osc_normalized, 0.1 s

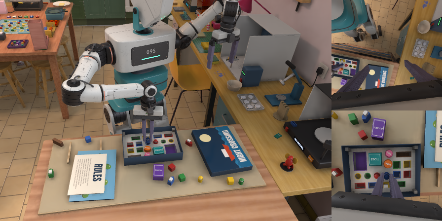R 383 -138 59, 11 -6 -99, -51 -86 0, 19. L 337 284 336, 0 0 -100, 0 100 0, 128. Base. Camera 1193 -567 931, -67 43 -61, 51 86 5

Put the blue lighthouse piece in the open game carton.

[0.000, 0.000, -0.016, 0.000, 0.000, 0.000, 0.77, 0.000, 0.000, 0.000, 0.000, 0.000, 0.000, -1.00, 0.000, 0.000, 0.000]
